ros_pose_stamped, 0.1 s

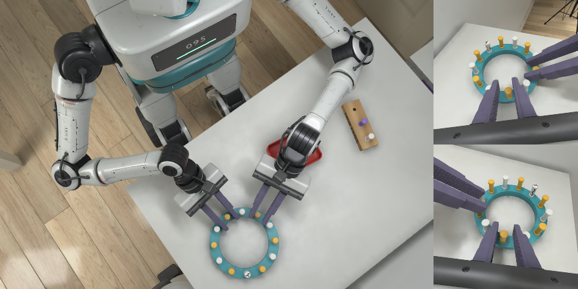R 510 -113 53, 68 20 -70, 27 -96 0, 30. L 539 -40 76, 39 -60 -70, -83 -56 2, 26. Base. Camera 529 -146 1221, -18 9 -98, 48 88 -1
right_pose: {position: {x: 0.5104, y: -0.1130, z: 0.0527}, orientation: {x: -0.914, y: -0.127, z: -0.381, w: 0.054}}
right_gripper: {position: 0.0298}
left_pose: {position: {x: 0.5387, y: -0.0399, z: 0.0759}, orientation: {x: 0.816, y: -0.429, z: 0.338, w: 0.189}}
left_gripper: {position: 0.0262}
base: {forward: 0.0000, left: 0.0000, turn_left: 0.000}

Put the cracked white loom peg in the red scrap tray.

right_pose: {position: {x: 0.5227, y: -0.1140, z: 0.0893}, orientation: {x: -0.912, y: -0.150, z: -0.377, w: 0.060}}
left_pose: {position: {x: 0.5625, y: -0.0468, z: 0.0984}, orientation: {x: 0.831, y: -0.401, z: 0.344, w: 0.173}}
base: {forward: 0.0002, left: 0.0000, turn_left: 0.000}
